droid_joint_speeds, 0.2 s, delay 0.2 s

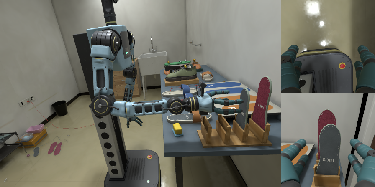R joints -11 23 3 101 7 0 104, 573 -337 986, 100 3 0, 3 -100 4, 85, tips 18 -50 131, 19 51 131, -19 51 131, -19 -51 131. L joints -2 16 -113 36 -17 -40 -55, 14 275 497, 16 24 -96, 99 -7 14, 112, tips 19 66 131, 19 -66 131, -19 -66 131, -19 66 131. Torso joints 778. Base. Camera 309 -915 1281, -15 92 -37, 98 11 -14

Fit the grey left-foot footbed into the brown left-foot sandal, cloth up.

[0.16, -0.02, -0.05, -0.19, 0.01, 0.02, -0.03, 0.24, 0.000, 0.000, 0.000, 0.000, 0.000, 0.000, 0.000, 0.000, 0.000, 0.000, 0.000, 0.000, 0.00, 0.00, 0.00, 0.00, 0.00, 0.00, 0.00, 0.00, 0.000, 0.000, 0.000, 0.000, 0.000, 0.000, 0.000, 0.000, 0.000, 0.000, 0.000, 0.000, 0.000, 0.000, 0.000, 0.00]
